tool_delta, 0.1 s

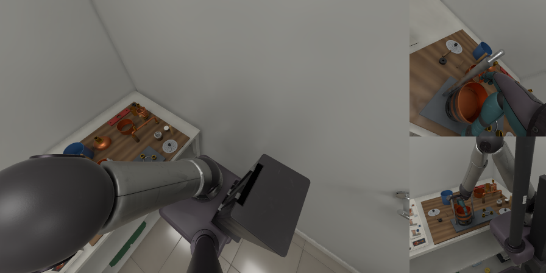R -423 652 153, 5 100 4, -81 2 59, 96, tips 16 -22 117, 21 116 118, 4 116 119, -13 117 116, -28 114 95. Base. Camera 1546, 0 86 51, 100 0 0

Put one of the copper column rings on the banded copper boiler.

R487532456499501505500t499500500i500500500m500500500r500500500l500501499
